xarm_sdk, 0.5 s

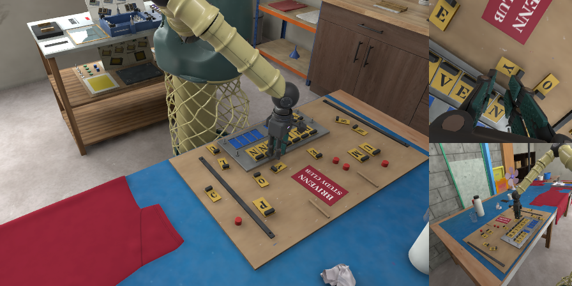R 642 -391 73, -1 1 -100, 4 -100 -1, 25. Base. Camera 1056 -1213 845, -50 58 -64, 76 65 0
arm.set_servo_cartesian([642.3, -390.8, 73.0, -179.5, 0.3, 2.1])
arm.set_gripper_position(193)
base.move(0.0, 0.0, 0.0)

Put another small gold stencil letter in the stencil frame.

arm.set_servo_cartesian([659.1, -425.7, 66.1, -179.8, -0.2, -11.8])
